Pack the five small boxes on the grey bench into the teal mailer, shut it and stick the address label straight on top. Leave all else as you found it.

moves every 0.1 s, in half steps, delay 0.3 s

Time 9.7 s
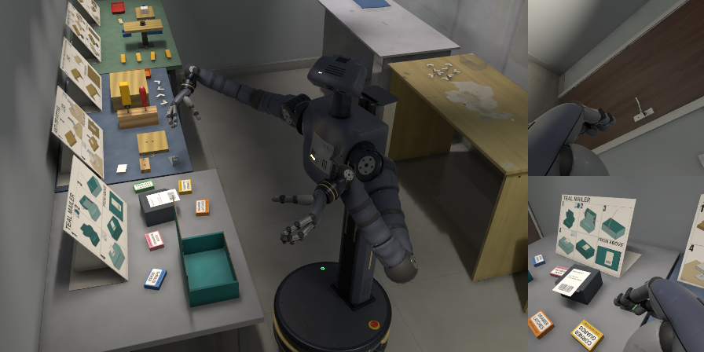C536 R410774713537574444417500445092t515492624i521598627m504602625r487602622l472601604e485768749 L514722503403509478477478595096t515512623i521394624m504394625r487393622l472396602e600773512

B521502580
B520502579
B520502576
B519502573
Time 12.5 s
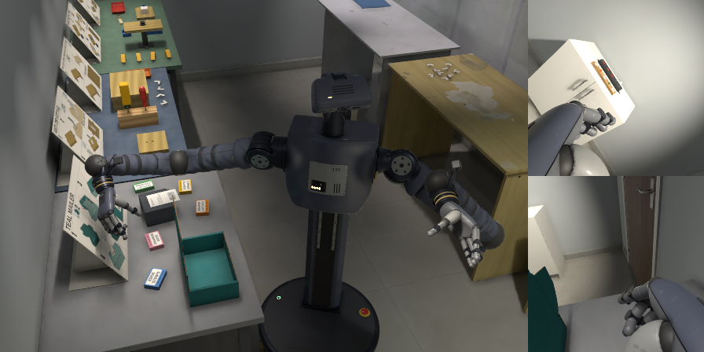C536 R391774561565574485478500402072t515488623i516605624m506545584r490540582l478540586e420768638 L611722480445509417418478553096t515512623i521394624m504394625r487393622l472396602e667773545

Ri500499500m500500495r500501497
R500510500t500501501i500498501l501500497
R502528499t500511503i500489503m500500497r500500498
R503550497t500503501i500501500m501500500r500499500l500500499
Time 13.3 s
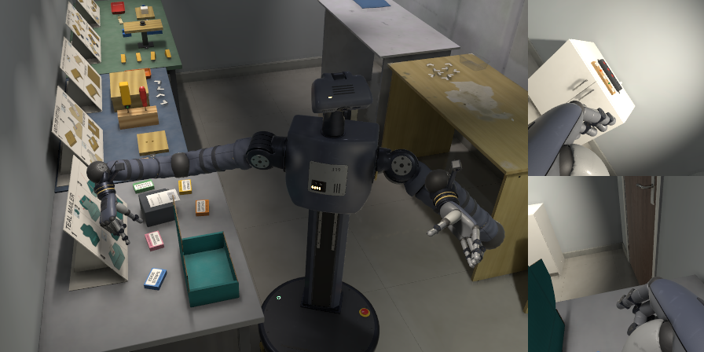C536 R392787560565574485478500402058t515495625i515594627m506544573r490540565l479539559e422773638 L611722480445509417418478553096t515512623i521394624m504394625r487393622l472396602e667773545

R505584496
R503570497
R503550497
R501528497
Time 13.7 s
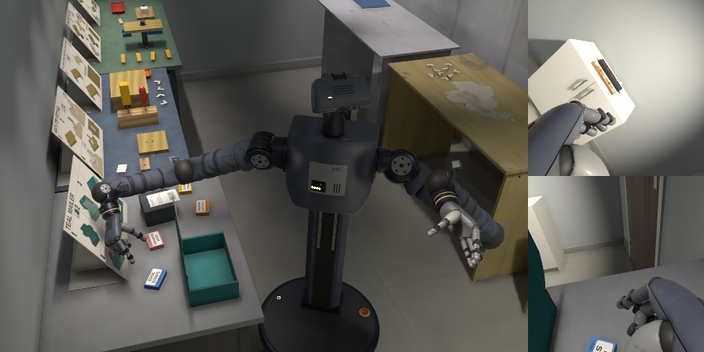C536 R393806559566574486479500402063t515492624i515597626m506544574r490540566l479539560e425780638 L611722480445509417418478553096t515512623i521394624m504394625r487393622l472396602e667773545

hold
hold
hold
hold
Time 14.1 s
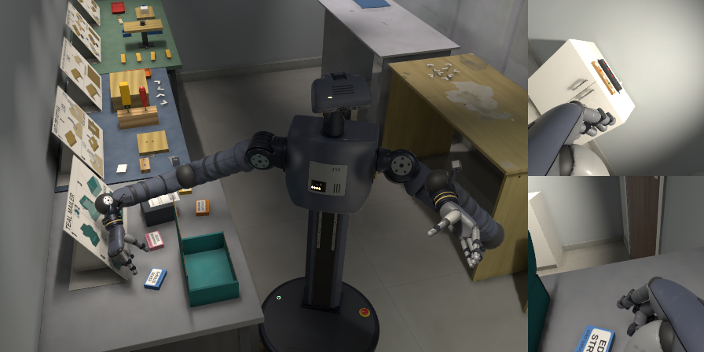C536 R393811559565574486479500402063t515492624i515597626m506544574r490540566l479539560e427783637 L611722480445509417418478553096t515512623i521394624m504394625r487393622l472396602e667773545

R510514499501498504500
R522528497503498509500
R532542495502500512500
R536548494503500514500
R532548495504500511500
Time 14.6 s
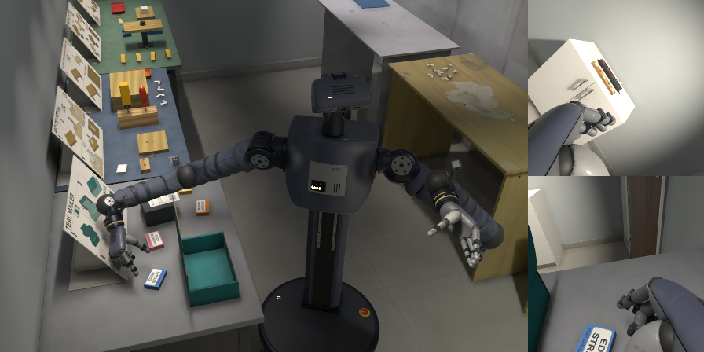C536 R395814558563577487480500402063t515492624i515597626m506544574r490540566l479539560e428784639 L611722480445509417418478553096t515512623i521394624m504394625r487393622l472396602e667773545

R524542496503500508500
R516538497
R510530499
R504518499
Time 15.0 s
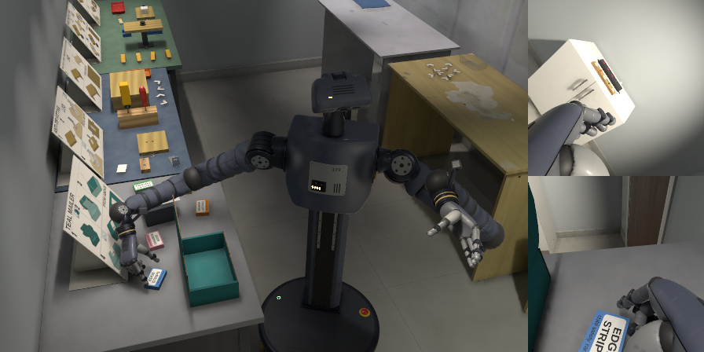C536 R402825557556582489480501402063t515492624i515597626m506544574r490540566l479539560e433790642 L611722480445509417418478553096t515512623i521394624m504394625r487393622l472396602e667773545

R502506499
hold
Rt500506500i500505498
Rt500514500
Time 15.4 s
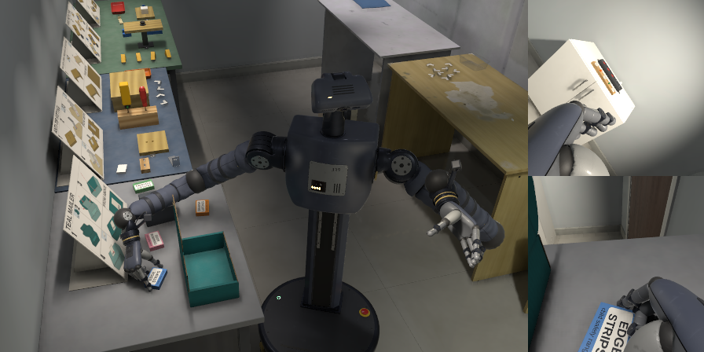C536 R403829557556582489480501402063t515492624i515597626m506544574r490540566l479539560e434791642 L611722480445509417418478553096t515512623i521394624m504394625r487393622l472396602e667773545

Rt500504501i500502500
Rt500506501i500494501m500500498r500501498l500501499
Rt500511501i500486502m500500497r500500497l501500497
Rt501517500i500482501m500500497r500500497l501500497
Ri500486501m500500497r500500497l501501497
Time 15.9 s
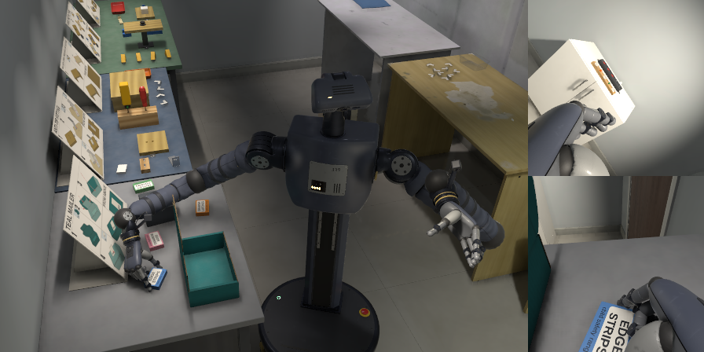C536 R403829557556582489480501402056t515500625i515598626m506544574r490540566l479539560e434791642 L611722480445509417418478553096t515512623i521394624m504394625r487393622l472396602e667773545

Rt501516500i501486500m500500497r500500497l501501497
Rm500500497r500500497
Rt500516500m500500497r500500497l500500498
Rm500500497r500500497l500500498
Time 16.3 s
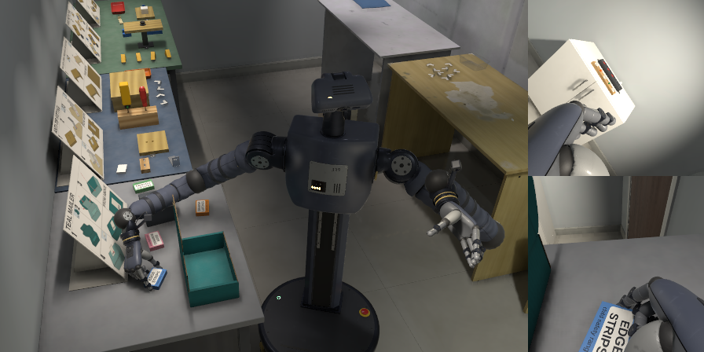C536 R403829557556582489480501402050t515503625i515592627m506544570r490540562l479540555e434791642 L611722480445509417418478553096t515512623i521394624m504394625r487393622l472396602e667773545

R500496500
R500488500m500500497r500501498l500501498
R500476500
R500462500
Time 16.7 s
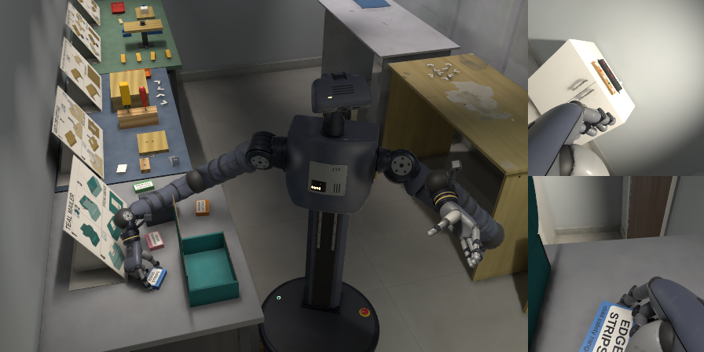C536 R403828557556582489480501402050t515503625i516593626m506544566r490540559l479540553e434791642 L611722480445509417418478553096t515512623i521394624m504394625r487393622l472396602e667773545

R501456502m500501498r499501499l500501499
R500460500
R500472500
R500486500t501515500r500502499
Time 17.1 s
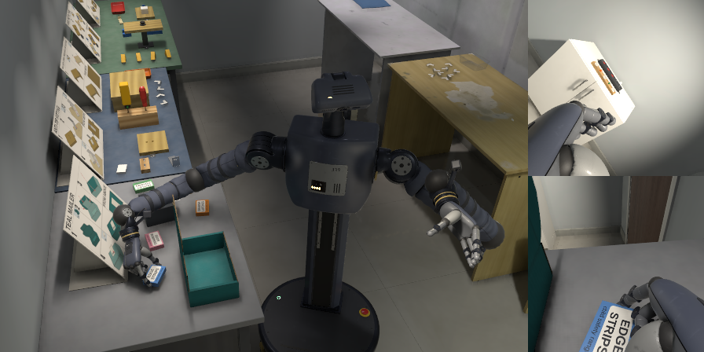C536 R403822557556582489480501402050t515503625i516593626m506544564r490541557l479541552e433789643 L611722480445509417418478553096t515512623i521394624m504394625r487393622l472396602e667773545

R500496500
hold
hold
Re497494503
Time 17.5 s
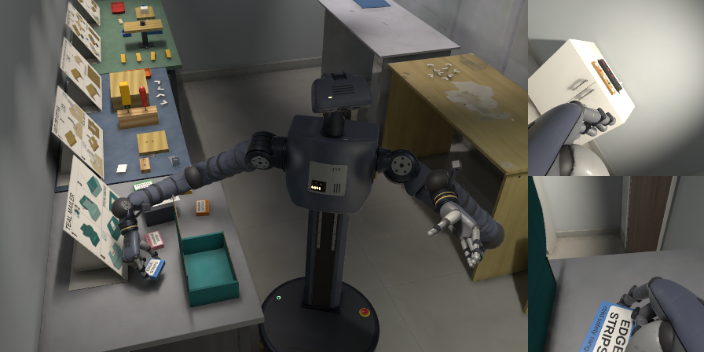C536 R403817557556582489480501402050t515503625i516593626m506545562r490543556l478542551e432788644 L611722480445509417418478553096t515512623i521394624m504394625r487393622l472396602e667773545

R500494500e497488503 L500494500e500494500
R500482500e501482502 L500482500e500482500
R500470500e500470500 L500470500e500470500
R501460502e500462500 L501462502e500462500
R501452502e498456501 L501452502e499454496
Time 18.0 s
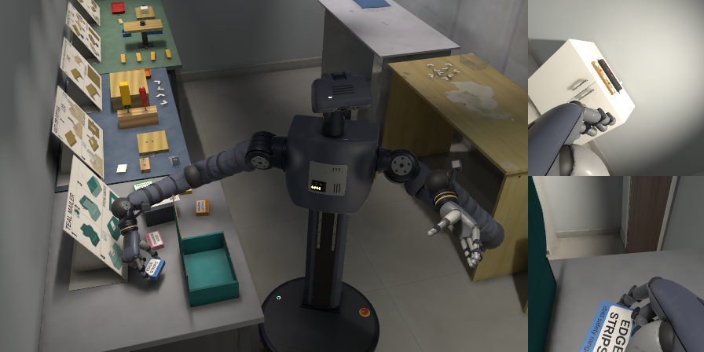C536 R403816557556582489480501402050t515503625i516593626m506545562r490543556l478542551e432786644 L611721480445509417418478553096t515512623i521394624m504394625r487393622l472396602e667771545

R500450500e498456501 L500448500e498452494
R500452500e498456501 L500452500e498454494
R500458500e500460500 L500460500e500460500
R500460500e500460500 L500462500e501462502
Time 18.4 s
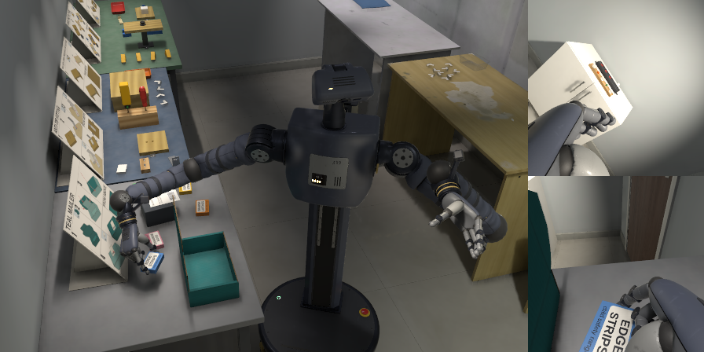C536 R403805557556582489480501402050t515503625i516593626m506545562r490543556l478542551e431776644 L611710480445509417418478553096t515512623i521394624m504394625r487393622l472396602e667761544

R500460500e500460500 L500460500e500460500
R500462500e500460500 L500462500e501462502
R500462500e500460500 L500462500e501462502
R500460500e500460500 L500460500e500460500
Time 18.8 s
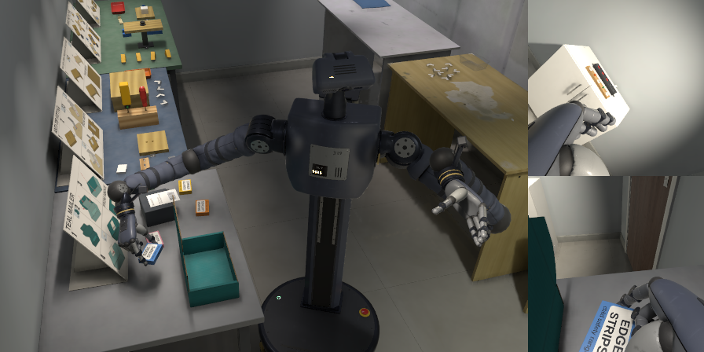C536 R403797557556582489480501402050t515503625i516593626m506545562r490543556l478542551e431767644 L611702480445509417418478553096t515512623i521394624m504394625r487393622l472396602e666752544

R500458500e500460500 L500458500e500460500
R500458500e500460500 L500458500e500458500
R502458499t502515500i500485501e500460500 L500458500e500460500
R500460500e500460500 L500462500e501462502
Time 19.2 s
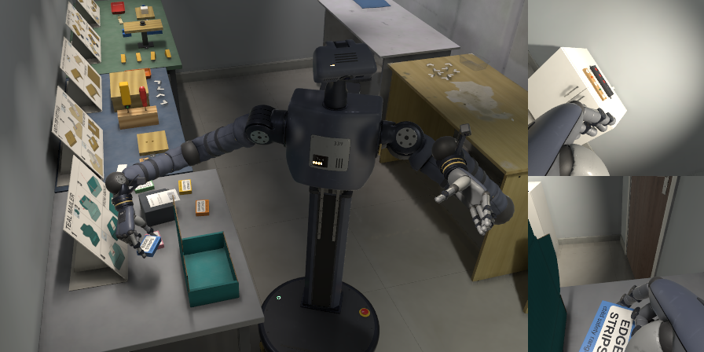C536 R403789557556582489480501402050t515503625i516593626m506545562r490543556l478542551e431758644 L611693480445509417418478553096t515512623i521394624m504394625r487393622l472396602e666744544

R500460500e500460500 L500462500e501462502
R500462500e500460500 L501462502e501462502
R500470500e502464499 L501468502e503466508
R500482500e502474499 L500482500e503478509
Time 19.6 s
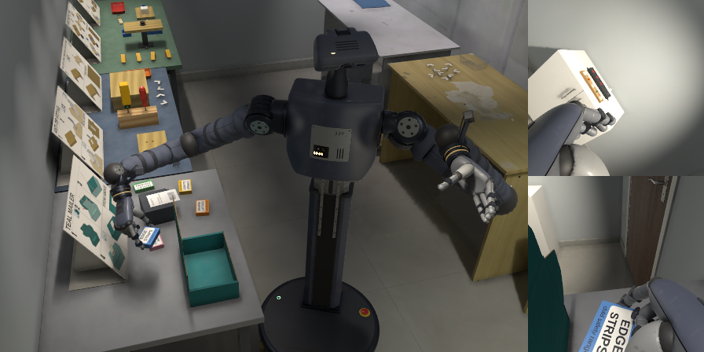C536 R403780557556582489480501402050t516504625i515593626m506545562r490543556l478542551e431750644 L611684480445509417418478553096t515512623i521394624m504394625r487393622l472396602e667735544

L502492499
R500498500
R500498500
hold
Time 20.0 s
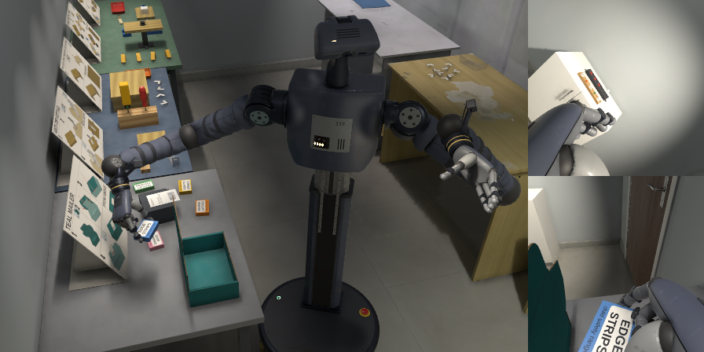C536 R403774557556582489480501402050t516503625i515593626m506545562r490543556l478542551e432744644 L611679480445509417418478553096t515512623i521394624m504394625r487393622l472396602e667730546

hold
B500500499
Rt500515500 B500500494
B500500484
B501500472
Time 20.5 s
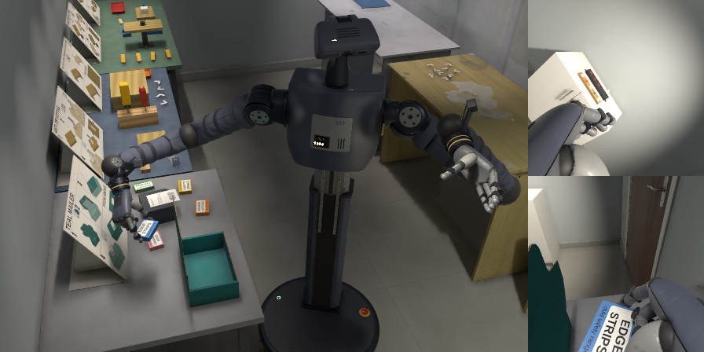C536 R403774557556582489480501402050t516503625i515593626m506545562r490543556l478542551e432744644 L611679480445509417418478553096t515512623i521394624m504394625r487393622l472396602e667730545

R499500503 L496500499 B501500462
R497500503 B501500453
B501500445
L499498503 B501500437
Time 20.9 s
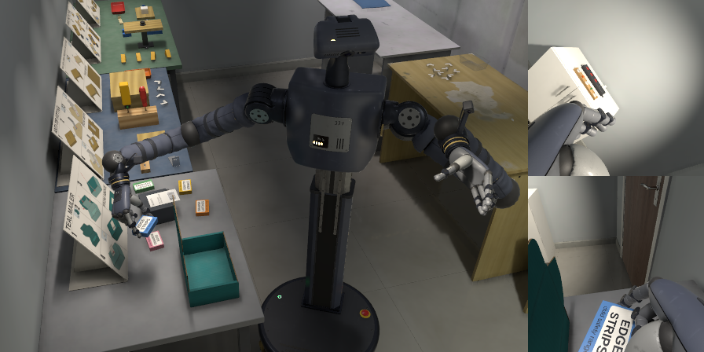C536 R400774566556582486474501403050t515504625i515593626m506545562r490543556l478542551e434744653 L602679477440509421421478558096t515512623i521394624m504394625r487393622l472396602e661730537

R501498502 B501500431
L498500501 B501500427
R501500502t499515500i501485501 B501500424
B501500422
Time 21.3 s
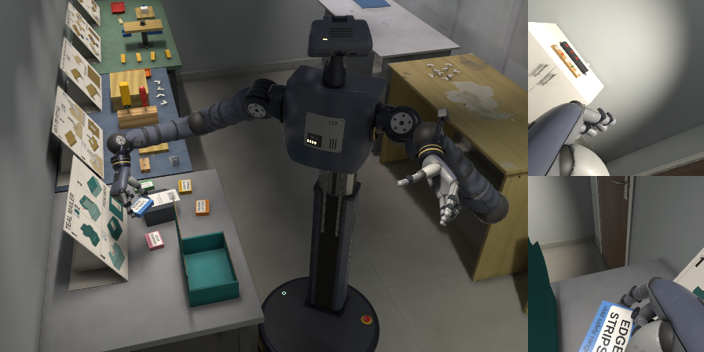C536 R392774594552582476457501409050t515504625i515593626m506545562r490543556l478542551e442744675 L575679470427509432432478570096t515512623i521394624m504394625r487393622l472396602e642730518

B502500421
B502500422
B501500425
B501500430
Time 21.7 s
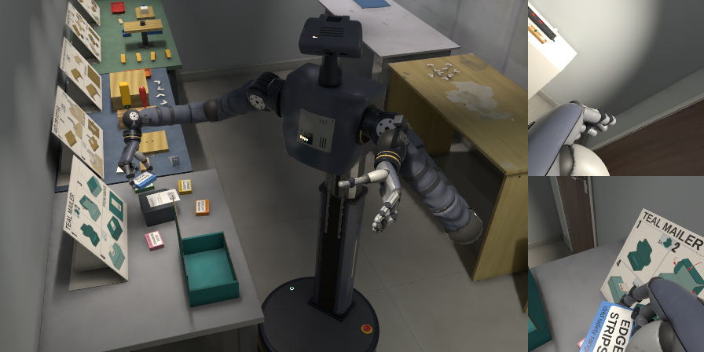C536 R390774632545582465438501422050t514504625i515593626m506545562r490543556l478542551e457744700 L539679469413509451451478584096t515512623i521394624m504394625r487393622l472396602e615730500

L503498501 B501500436
B501500443
B501500451
R499500498 B501500460
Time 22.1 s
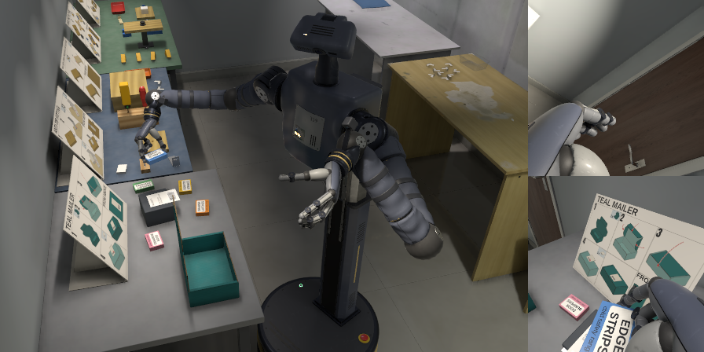C536 R397774672535582454420501440050t514504625i515593626m506545562r490543556l478542551e476744719 L502679477404509474473478594096t515512623i521394624m504394625r487393622l472396602e587730489

L503500497 B501500470
R499498498t502515500 B501500481
B500500491
R501498496 L504500499
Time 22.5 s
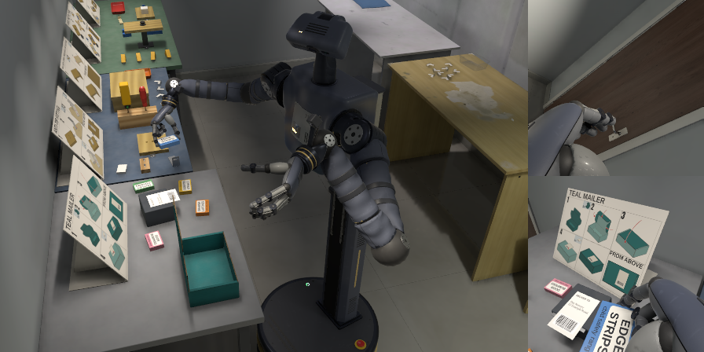C536 R404774690530582451414501449050t514504625i515593626m506545562r490543556l478542551e489744727 L485679484401509486484478596096t515512623i521394624m504394625r487393622l472396602e570730486

L504500499
hold
hold
hold
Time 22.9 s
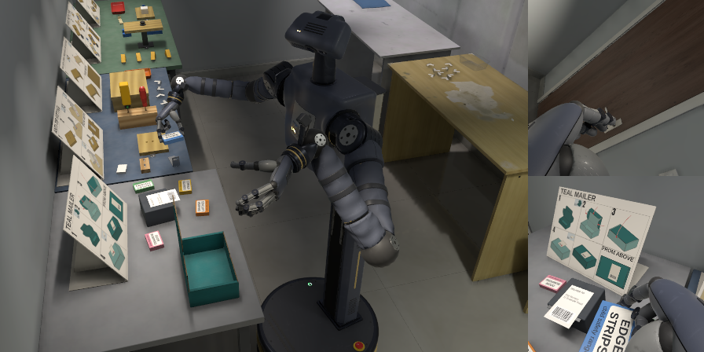C536 R406774693528582450413501452050t515504625i515593626m506545562r490543556l478542551e490744728 L482679486401509488486478597096t515512623i521394624m504394625r487393622l472396602e568730486

R504498480502500493500
R509496457504500486500
R514494430505500477500
R518494409507502470500
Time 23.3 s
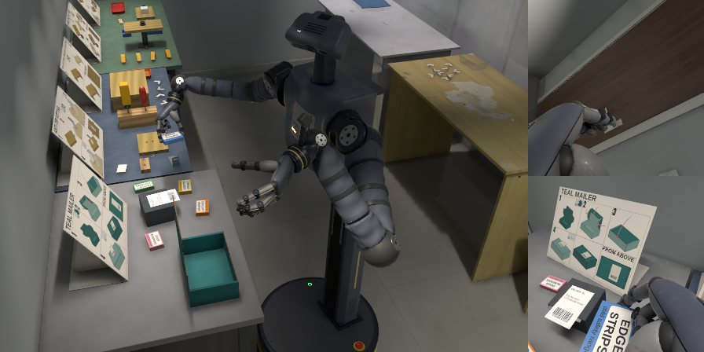C536 R406774692530581450413503452050t515504625i515593626m506545562r490543556l478542551e490744728 L482679486401509488486478597096t515512623i521394624m504394625r487393622l472396602e568730486

R519496401508502468500
R523496399507504470500
R525496400505508473500
R528498402505510473500
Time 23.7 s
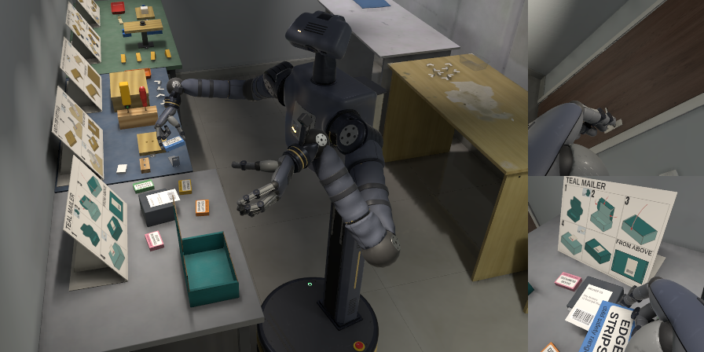C536 R409773676544577453414520452050t515504625i515593626m506545562r490543556l478542551e484740728 L482679486401509488486478597096t515512623i521394624m504394625r487393622l472396602e568730486

R531498400506512475500
R533500400506514479500
R537502403506518481500
R540504406506522485500
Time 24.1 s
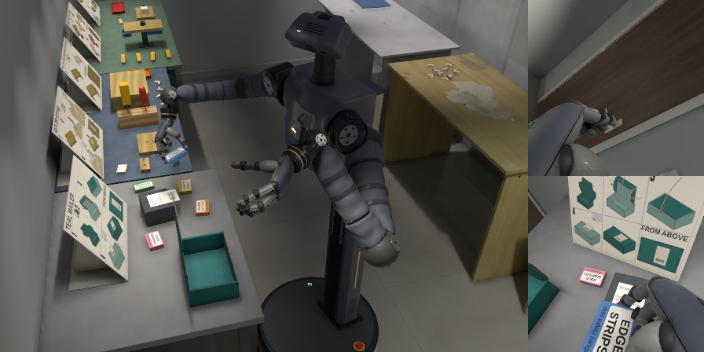C536 R415772654557568454419541459050t515504625i515593626m506545562r490543556l478542551e476739725 L482679486401509488486478597096t515512623i521394624m504394625r487393622l472396602e568730486

R545506409508526491500
R549510409506528494500
R552512410506530500500
R552516410506532504500
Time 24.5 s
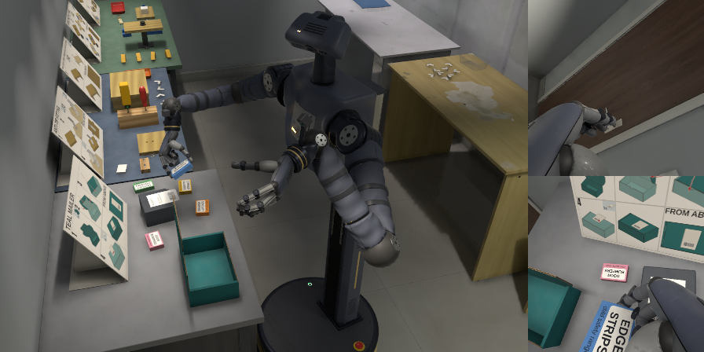C536 R424773633559563449420553473050t515504625i515593626m506545562r490543556l478542551e472743720 L482679486401509488486478597096t515512623i521394624m504394625r487393622l472396602e568730486

R547520410505526509500
R545526409504518511500
R538530409501512515500
R536532407500506517500
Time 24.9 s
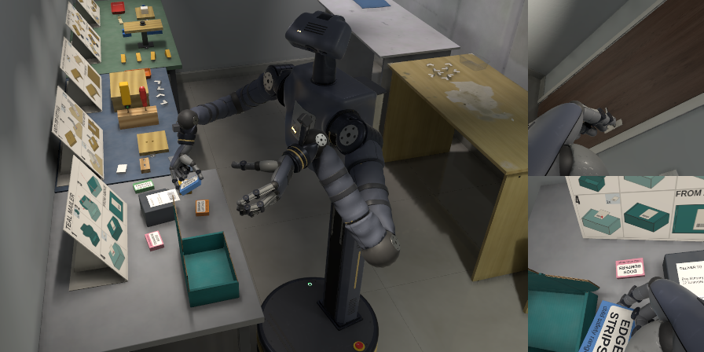C536 R434776612546566441415553494050t515504625i515593626m506545562r490543556l478542551e471753710 L482679486401509488486478597096t515512623i521394624m504394625r487393622l472396602e568730486

R532536409498500520500
R528540410497496522500
R526544409496492525500
R522548410496488527500
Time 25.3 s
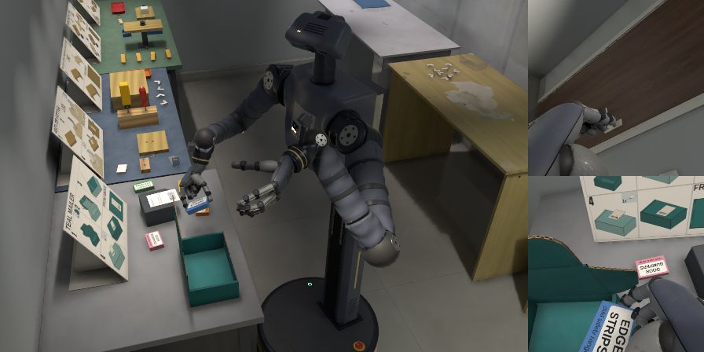C536 R443784589533572438409541500050t515504625i515593626m506545562r490543556l478542551e473766693 L482679486401509488486478597096t515512623i521394624m504394625r487393622l472396602e568730486

R520550411497486528500
R518550411495482529500e514518442
R515550414495480529500e509512446
R513546421495482527500e510510448
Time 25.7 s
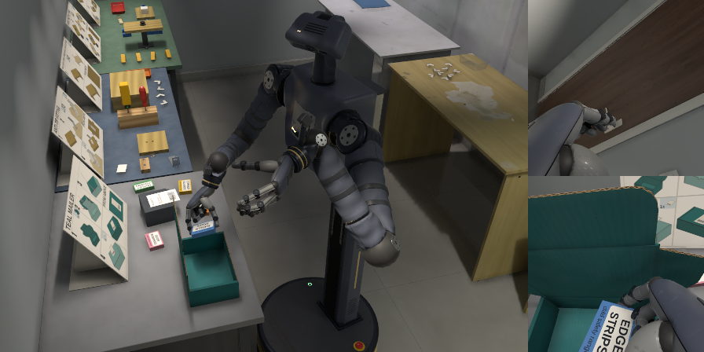C536 R447793571525575439404525492050t515504625i515593626m506545562r490543556l478542551e478773677 L482679486401509488486478597096t515512623i521394624m504394625r487393622l472396602e568730486

R511538439496486520500
R505526460496490514500
R502514480498496507500
hold
